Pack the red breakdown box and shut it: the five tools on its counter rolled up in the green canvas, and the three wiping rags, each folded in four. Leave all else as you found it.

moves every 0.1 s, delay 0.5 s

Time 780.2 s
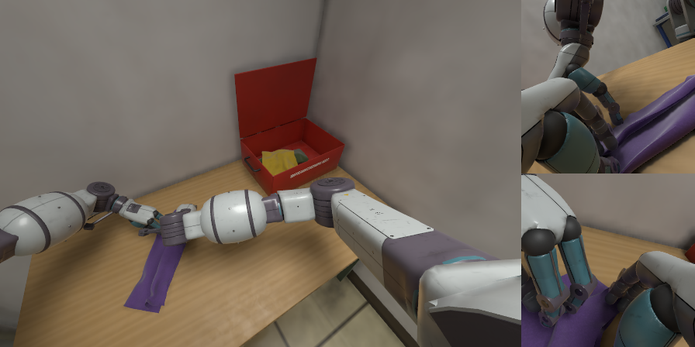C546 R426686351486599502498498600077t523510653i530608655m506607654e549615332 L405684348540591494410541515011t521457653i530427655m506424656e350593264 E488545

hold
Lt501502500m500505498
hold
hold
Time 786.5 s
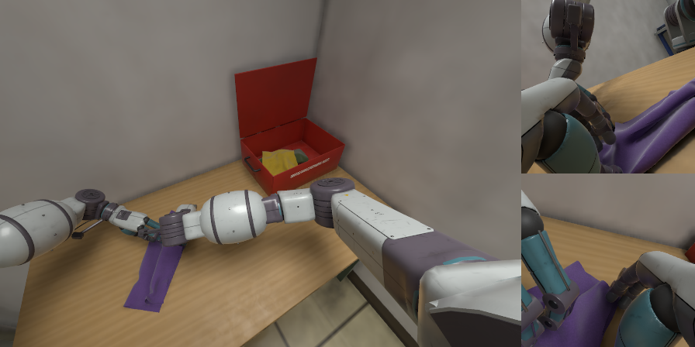C546 R426686351486599502498498600089t520502653i530612655m506612654e549615331 L402682340545589493412545515029t521468653i530418655m506418655e346591257 E488545

R496490472e493503498 L492490488500500503500
R496492471e492505497 L492492487500500502500
R495492472e491504496 L493492488501500502500
R496495472e490505495 L493494487500500502500
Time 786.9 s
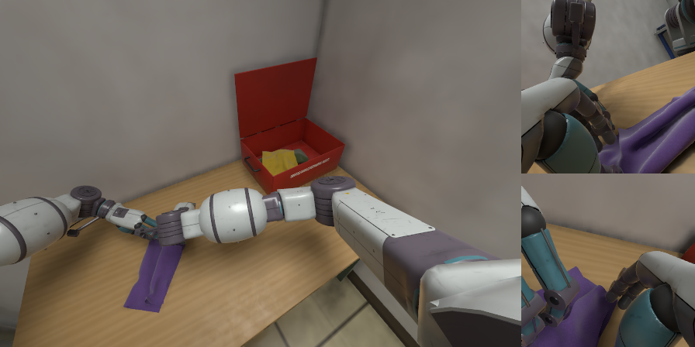C546 R426681349486599502498497600087t520504653i530612655m506612654e549614332 L401677339544590493411544515029t521467653i530418655m506418655e344588255 E488545

R495496471e489506495 L494497486500500502500
R495499471e489508494 L494498485
R495500471e488508493 L496499484
R495500471e488508493 L497500483
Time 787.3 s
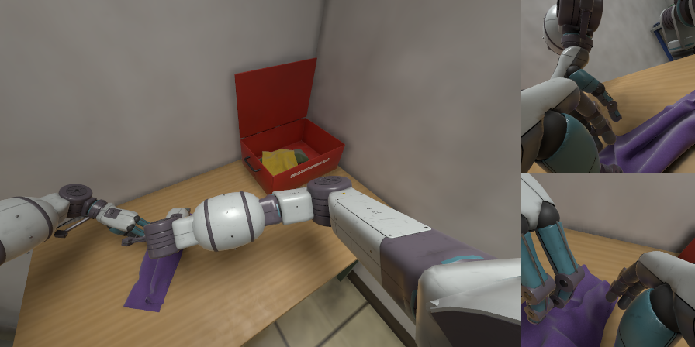C546 R424676338486599503498497600088t521504653i530612655m506612654e546614332 L398673335540592494410540515028t522466653i530418655m506418655e341583250 E488545

R495500471500500500500e488508493 L499501481t500499500i500501500m500501500
R496501471e488509492 L500501479t500495499i500503499m500502499
R496501470e487509491 L501500477t499500500i500501500m500501500
R495501470e486509490 L502500476t500496499i500503499m500501499
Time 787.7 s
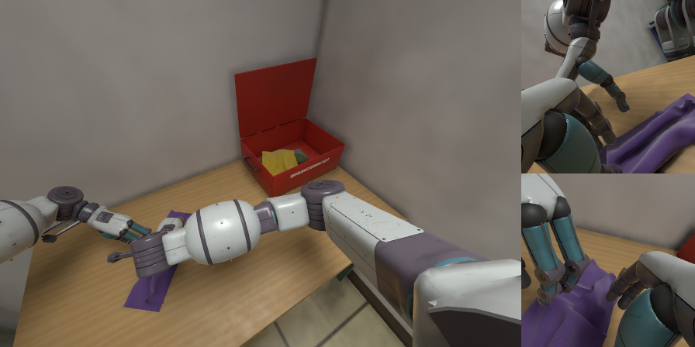C546 R422674327486599503497497600088t521504653i530612655m506612654e542617330 L395671330537593495409538515028t522466653i530418655m506418655e338580244 E488545

R496502473e487508491 L503501478t500501500i500500501m500501500
R496501478 L503501482t500499500i500501500
R498501487 L502500488t501494499i500503499m500502500
R499501494 L501500494t500501501i500499500m500500501
